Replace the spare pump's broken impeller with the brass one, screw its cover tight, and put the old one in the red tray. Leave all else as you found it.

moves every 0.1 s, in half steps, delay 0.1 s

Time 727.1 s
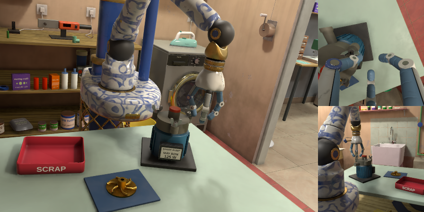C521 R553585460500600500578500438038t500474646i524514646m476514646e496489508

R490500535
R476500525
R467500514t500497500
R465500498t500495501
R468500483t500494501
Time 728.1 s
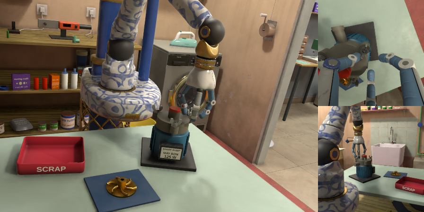C521 R547585457499600500578501438043t500467648i524514646m476514646e493488508

R534498500t500505499
R530500517t500506499
R521500529t500506499
R506500536t500504499
R494500536
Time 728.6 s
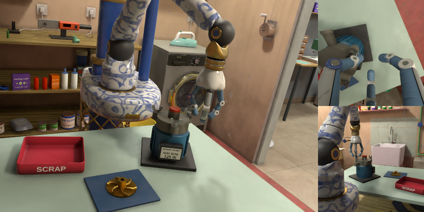C521 R553584462499600500578500438037t500475646i524514646m476514646e496488509

R479500528
R467500517t500497501
R463500499t500495502
R466500484t500494502
R477500472t500494502
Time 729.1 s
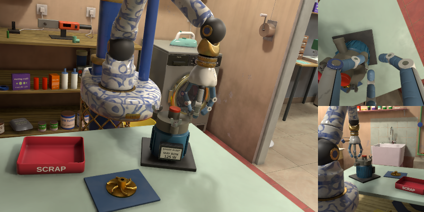C521 R547584464500600500578500438038t500474646i524514646m476514646e492485513

R488500463500500500500t500496501
R506500464
R521500469
R531500485t500504499
R534500500t500505499
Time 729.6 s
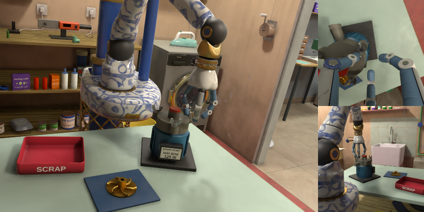C521 R549584457500600500578500438043t500467648i524514646m476514646e494489508

R531500516t500506498
R522500526t500506498
R508500535t500504499
R494498536
R480500529
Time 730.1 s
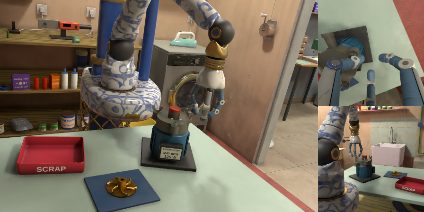C521 R553584463500600500578500438036t500476645i524514646m476514646e496487511

R472500520t500497501
R483494511t500495501
R495484504t500494502
R487472500500506500500t500495502
R470470499500510500500t500496501
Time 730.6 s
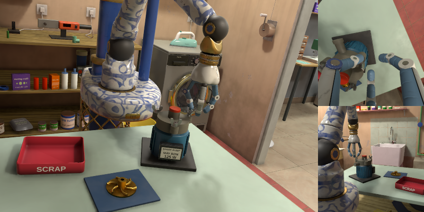C521 R549581466500600500577500436039t500473647i524514646m476514646e493484515

R466504500500510500500
R476540499500508500500t500499500
R489534499t500502500
R494510499500502500500
hold
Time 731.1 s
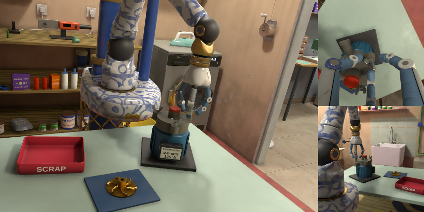C521 R543585466500600500573500432040t500472647i524514646m476514646e491483515

R500500500
R500500500500496500500t500504499i498499500m502499500
R497500500500472500500t500509499i493496500m507496500
R496502498501450502500t500513500i490494500m510494500
R497502500501462502500t500511500i490494500m510494500
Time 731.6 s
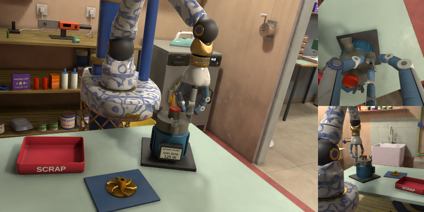C521 R543585466500600500585500448025t500481646i519511647m482511647e490484515

Rt500501499i498499499m502499499
R500500500t500504498i493496497m507496497
Rt500507497i490494495m510494495
Rt500509497i489494495m510494495
R500498500500492500500t500504499i493496497m505498498
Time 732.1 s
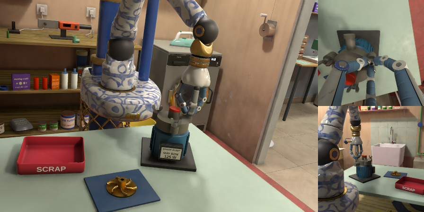C521 R543585466500600500588500452010t500487645i513507646m490505645e490484514

R500498500500458500500i493496497
R500500497500420500500
R500500497501404502500t500504498m506500498e482506481
R502500499501400502500t500504498i492493496m507501498
R502500499500400500500t500505498i491492495m509501497
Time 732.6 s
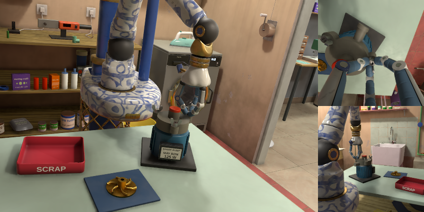C521 R543585465500600500598500520010t500488645i513509646m489503645e487485511

R500500500500400500500t500505497i489491493m509501496
R500500500501402502500
R500500500500400503500m509502496
R500500500500400503500t500504498i491492494m510502496
R500500500501406502500i490492494
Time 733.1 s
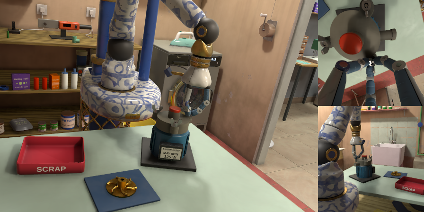C521 R544585466500600500539500592009t500489644i513508646m490505644e483487507

R500498500501426502500
R499496498500448500500i489493494m509500497e484508487
R497492500500460500500i488493494
R497490500500460500500m509498496
R500486500500460500500t500502499i489495494m508499496
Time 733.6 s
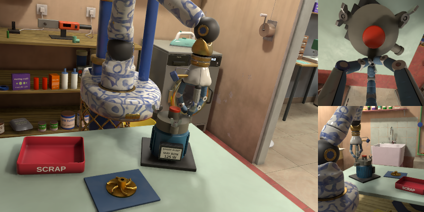C521 R543584466500600500486500599009t500489644i514506646m490507645e479489503

R501482502500466500500t500503499i488495494m509498496
R504474507500494500500i487495493
R509470521500526500500
R518478544500556500500
R528490568502578499500i487496494
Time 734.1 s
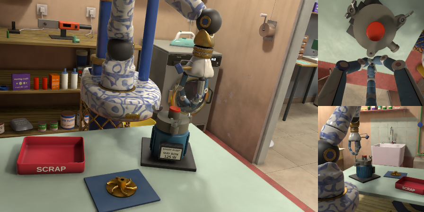C521 R546578471500600500494500600010t500489645i514506646m490507645e480485509

R535506583500592497500
R536526587499600498500
R532548580500602500500
R529566567500604497500
R522582549500604497500i487496493
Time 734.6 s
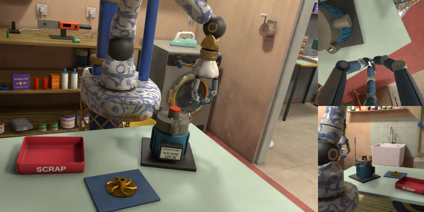C521 R555587492500600499577501564010t500489645i513507646m490507645e490482518

R515592537500604497500
R511594522500600497500
R506588513500594497500i487496494m510498495
R502572506500576497500
R500554503499556498500
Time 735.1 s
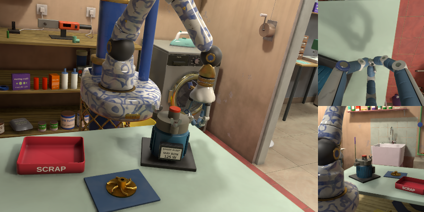C521 R557612498500600500598500480009t500489645i513507646m490506645e504488514

R498538501499532498500t500502499
R501526502500514500500i487496493
R500518500500504500500
R500512500
R500506500
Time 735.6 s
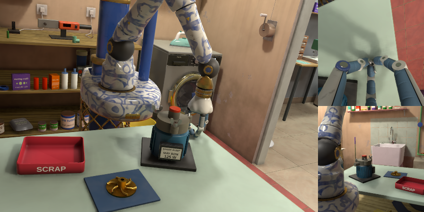C521 R557619499500600500594500465010t500489645i513507646m489506645e509491513

hold
hold
R500498500i490497496m508499497
R500496500t500501500i497499499m503500499
Rt500499500i501500500m499500500
Rt500498500m499501500
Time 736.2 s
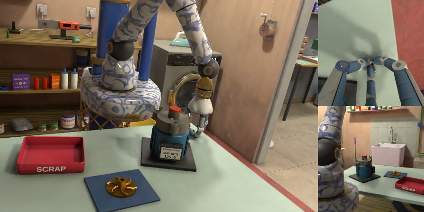C521 R557619499500600500594500465011t500489645i514508646m489506645e509491513

Rt500498500i501501499m498501500
Rt500497500i501501500m498502500
Rt500496500i503502500m497502500
Rt500496500
R500496500t500496501m497502501
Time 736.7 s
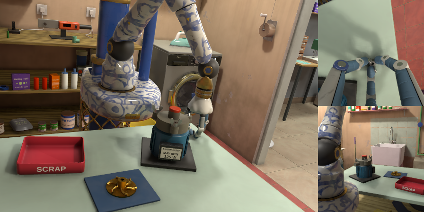C521 R557619499500600500594500465018t500484645i516509646m486508645e509491513

R500474500500502500500t500491501i506504500m493504501
R499448498500508500500t500490501i507504500m492505501
R496424498500534500500m493504500
R495406494500562500500
R491398486500574500500m498501500
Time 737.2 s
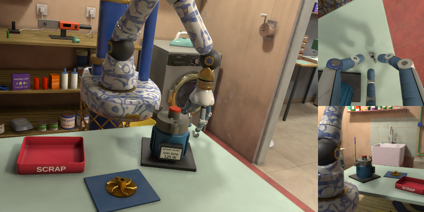C521 R557606498500600500586500449038t500473646i524513646m477513646e501484521

R488400476502576499500
R481406461502578499500
R475414448500578500500
R468428433500578500500
R461444418500578500500
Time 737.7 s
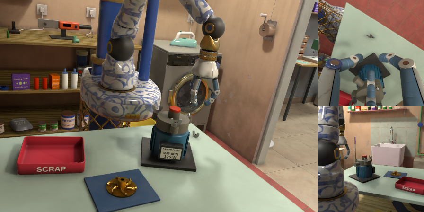C521 R552580488501600500529500404039t500472646i524514646m476514646e492478530

R457466411500578500500
R455482405500578500500
R455492405498576501500
R454498403498576501500
R455504405498576501500
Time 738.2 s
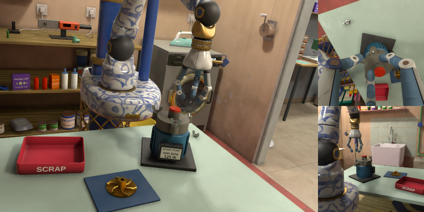C521 R540573462500600500456500410039t500472646i524514646m476514646e493482521

R457508411498572501500
R467516431499560498500
R479522453497544500500
R488516476498524501500
hold
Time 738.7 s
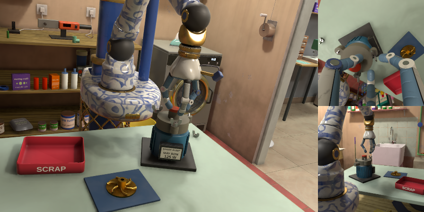C521 R531577443500600501415500447039t500472646i524514646m476514646e496487511

hold
hold
hold
hold
R470508501
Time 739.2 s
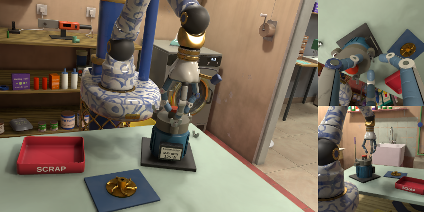C521 R531577443500600500415500448039t500472646i524514646m476514646e496487511

R444516502
R457520502
R487522500
R500526500
R499522498
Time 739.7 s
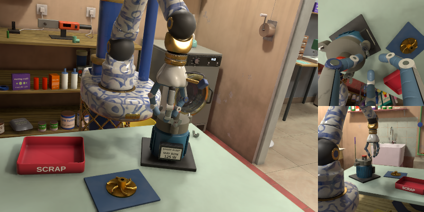C521 R523583443500600500415500448039t500472646i524514646m476514646e493486511

R488512489
R481504480
R487500472
R500500466
R515500467
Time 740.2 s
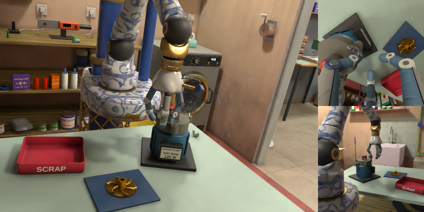C521 R521585438500600501415500448040t500471647i524514646m476514646e494489507

R527500476
R535500492
R536500506t500498501
R528500521
R518500532t500496501
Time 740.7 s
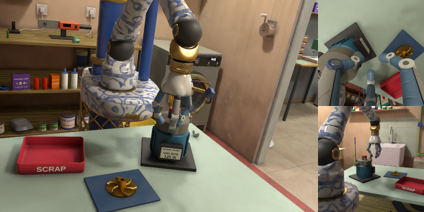C521 R528584436500600500415500448037t500476646i524514646m476514646e497491505

R504500536t500495501
R490500535t500495501
R475500526500500500500t500496501
R466500512t500498501
R465500495
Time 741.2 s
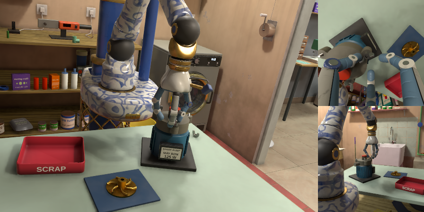C521 R525585443500600500415500448043t500468647i524514646m476514646e494487511

R471500480t500503500
R483500470t500505499
R496500464t500506499e498516473
R513500466t500507498
R527500473
